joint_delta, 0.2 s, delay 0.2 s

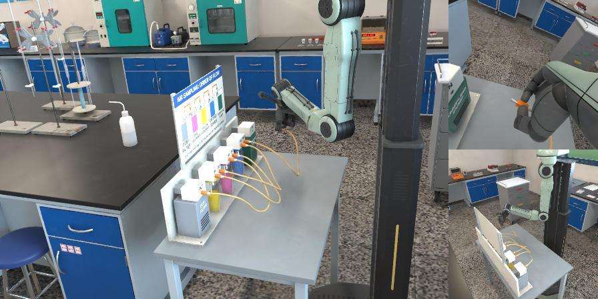R joints 49 -4 112 -23 -83 64, 335 -378 175, 23 1 -97, -34 -93 -9, 1, tips 22 41 129, 25 68 131, 8 54 76, -14 52 67. Torso joints 832. Base. Camera 72 1459 895, 26 -88 -39, -97 -25 -9

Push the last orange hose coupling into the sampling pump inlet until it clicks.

R468537446526572403499t504523486i504480486m500499501r500500500
